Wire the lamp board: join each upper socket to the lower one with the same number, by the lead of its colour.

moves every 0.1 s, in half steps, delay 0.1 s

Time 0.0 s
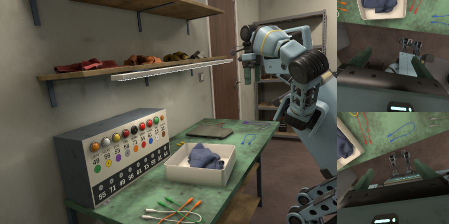C512 R620543608500600499565501576110e669526655 L593534526500600499564500577110e621518466

hold
R500494500 L500496500
R501482498e504482498 L501484498e510482500
R502466497e506464494 L502468497e511464498
R504454498502500501500e507454493 L504454498502500501500e506456499
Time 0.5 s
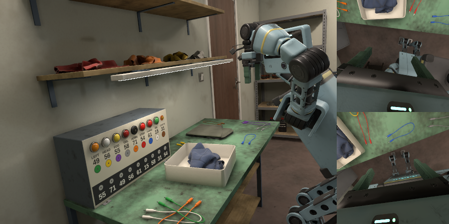C512 R620540608500600499565501576110e669524654 L593532526500600499564500577110e622516467

R501446498e508452488 L503446499e501454503
R500448500e507452490 L500448500e501454503
R500452500e507454493 L500452500e499454502
R499458502e506458494 L500456500e498458499
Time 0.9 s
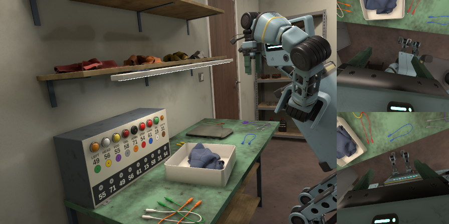C512 R620528608500600500565500576110e671511651 L594519526500600500564500577110e623504467

R500458500e506458494 L500458500e497458498
R500460500e505460496 L500460500e495458497
R497462501e505460496 L499462502e492458497
R496470502e504464501 L496470502e492460494
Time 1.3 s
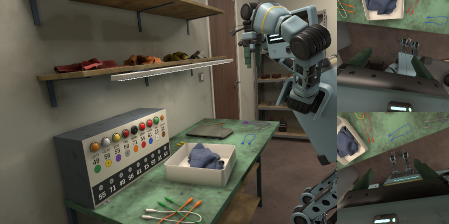C512 R620519608500600500565500576110e672502650 L594510526500600500564500577110e622495466

R496486502498500499500e502476504 L495484504498500499500e492470494
R498498503e501492506
L499502502
R500500500
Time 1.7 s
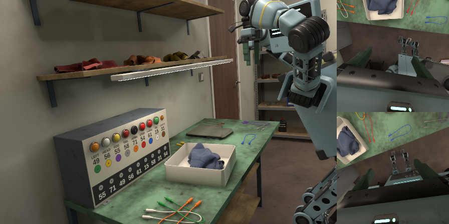C512 R620518608500600499565501576110e672500651 L593509526501600499564500577110e621491466

hold
hold
hold
L499500502503500499500
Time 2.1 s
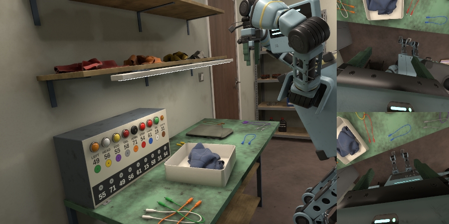C512 R620517608500600499565501576110e672499651 L593508526500600499564500577110e621491466

L500502507506498499500
L502504511509496497500
L502504516512494496500
L504504519516492494500
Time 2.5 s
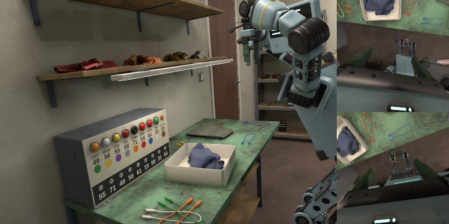C512 R620517608500600499565501576110e672499651 L593509528502600504563495578110e620492465

L505504525520490492500
L506504531524488490500
L508502534529486486500
L510498538531484482500
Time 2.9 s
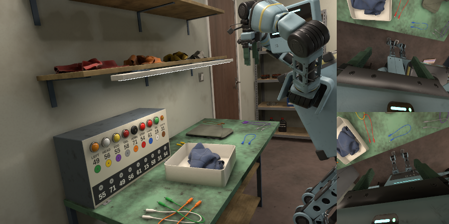C512 R620517608500600499565501576110e672499651 L595510535509597523554476581110e618496462

L512492542533482479500
L515488546536478476500
L516480547537478470500
L517472546539478464500
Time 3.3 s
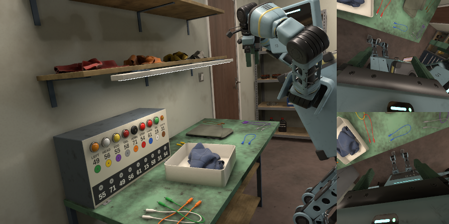C512 R620517608500600499565501576110e672499651 L598507545520585549535447578110e616501458

L517464546541476458500
L516456544541474453500
L515446542541476446500e474546482
L513436535540478438500e470548484
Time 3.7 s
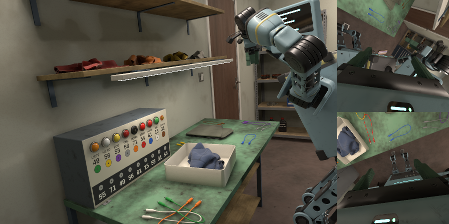C512 R620517608500600499565501576110e672499651 L602498554533556576498420560110e611509454

L505430528537480431500e471548485
L498422521536482425500e473548486
L491420513533484419500e472550488
L482418505532488413500
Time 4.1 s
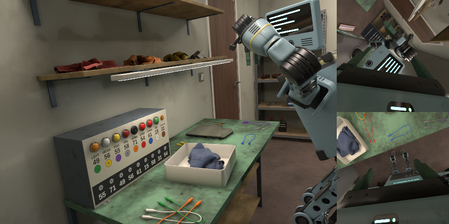C512 R620517608500600499565501576110e672499651 L602482559541513590446424535110e605519452

L471420497531494408500
L458426491527500403500
L447434486525504399500
L436444483523510395500e465558505
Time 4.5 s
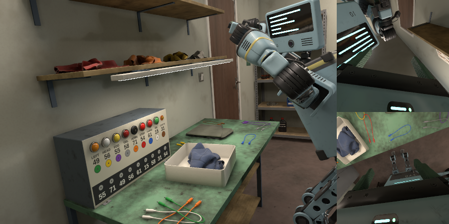C512 R620517608500600499565501576110e672499651 L593466558531467589406474523110e600529451

L428460485521516394500e462558510
L419476488518520391500e464554514
L417492494515524392500e464554517
L417512502512526392500
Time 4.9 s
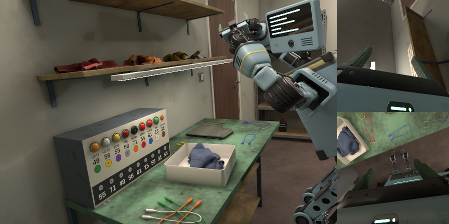C512 R620517608500600499565501576110e672499651 L577460555505441581419545538110e592541454

L420528511512530392500
L426544520510532393500
L434564533507532394500
L448578542503532396500
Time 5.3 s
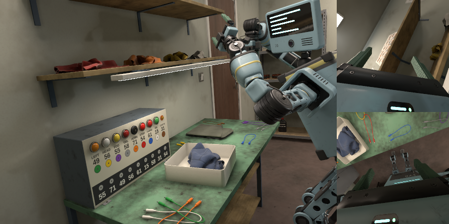C512 R620517608500600499565501576110e672499651 L562467558479442579476581553110e586549458

L460588548499530398500
L469600554494526402500e472534534
L472614559491522407500e471536539
L472628559485514412500e475532536
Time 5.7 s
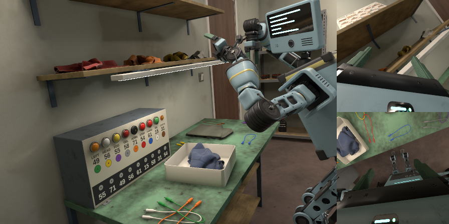C512 R620517608500600499565501576110e672499651 L554490571461471587555569547110e578560468

L470638555478506418500e478528536
L471648550473500422500e480526537
L471656543469492428500e482526534
L476658532466488436500e485524533
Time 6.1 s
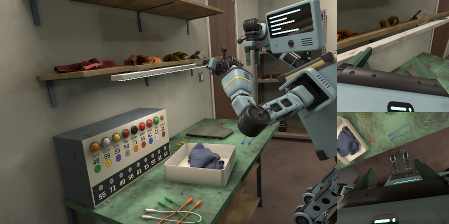C512 R620517608500600499565501576110e672499651 L547521582456513589586534537110e574565475

L483658522464486442500e486524534
L493652514464484446500
L501640506463482451500
L508628498464482456500
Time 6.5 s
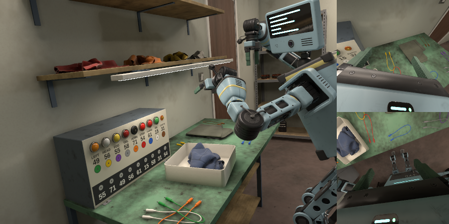C512 R620517608500600499565501576110e672499651 L545554586460552575590508542110e571570482

L514616493465484462500
L518606488465484466500
L520594485467484470500
L521580483470486477500
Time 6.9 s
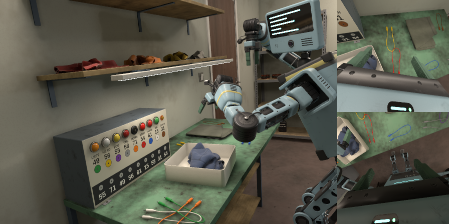C512 R620517608500600499565501576110e672499651 L548575584468576557586498551110e570573486

L522570481472488481500
L520560482474488482500
L517550482477488484500
L516540484479490488500
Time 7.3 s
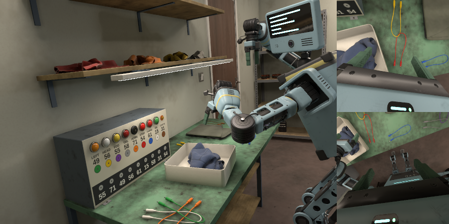C512 R620517608500600499565501576110e672499651 L552589580476589537580497560110e569576491

L513532485484494492500
L511524488487496494500
L508518491491496496500
L506510494492496497500
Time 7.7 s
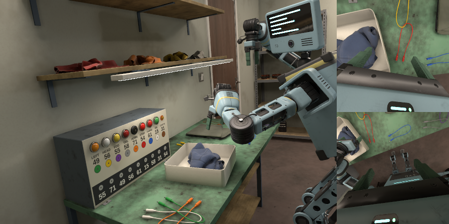C512 R620517608500600499565501576110e672499651 L555596577480595525577499564110e569578494

L502504497
hold
L500500500
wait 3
R499500497497500501500
R499502494494500501500
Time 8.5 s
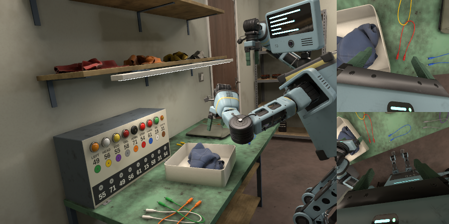C512 R620517608500600499565501576110e672499651 L555597577480595523576500565110e569578494

R498504492492502502500
R496504488487502501500
R495504482484502502500
R494506477479504503500e503508514
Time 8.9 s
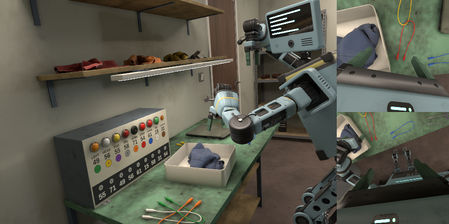C512 R619518606499600491566507575110e672501653 L555597577480595523576500565110e569578494

R495506472474506502500e505508518
R495502472472506503500e503514521
R495498468468508500500e502518523
R496496463464510500500e500520524
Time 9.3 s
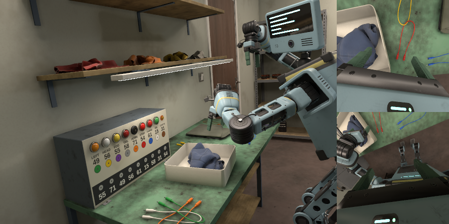C512 R618519600496596473569522569110e672504657 L555597577480595523576500565110e569578494

R497490462461510498500e503524528
R497484462455512496500e503528531
R497478462451514494500e505530532
R497470464450516492500e505530532
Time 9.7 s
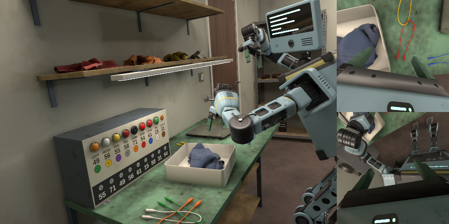C512 R617517593495586449574538556110e673508661 L555597577480595523576500565110e569578494

R498460467447518489500e506532533
R497454472444518484500e508536534
R496448481440520481500e508538534
R492440490440522478500e510544536
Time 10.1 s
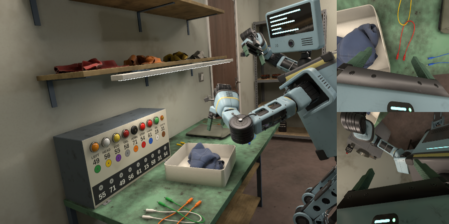C512 R616508585492556418584548524110e675517670 L555597577480595523576500565110e569578494

R492434502437522475500e513542535
R489430512435522471500e515542535
R485430526433522467500e515548535
R478432540432522461500e518550534
